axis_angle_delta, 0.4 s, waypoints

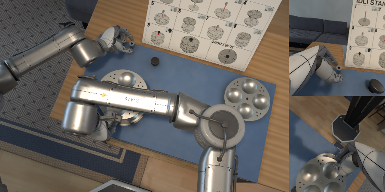R 476 106 151, 73 -4 -69, -69 -14 -72, 0, tips 19 49 129, 22 61 133, 9 61 131, -11 43 71. L 784 157 34, 21 -61 -77, -94 -33 1, 21, tips 14 -25 134, 16 -77 135, 7 -47 80, -11 -44 71. Base. Camera 314 -44 1039, 27 8 -96, 30 -95 0

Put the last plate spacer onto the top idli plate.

right position: 0.0 0.0 -1.1; rotation: 0.37 -0.93 0.01 0.2; thumb: 0.8 3.2 -2.2; index: -0.1 -1.7 -0.8; middle: -0.4 -1.6 -0.9; ring: 0.0 0.0 0.0
left position: 0.1 0.0 0.0; rotation: 0.28 -0.08 0.96 0.1; gripper: 2.2; thumb: 0.0 0.0 0.0; index: 0.0 0.0 0.0; middle: 0.0 0.0 0.0; ring: 0.0 0.0 0.0
base: 0.0 0.0 0.0
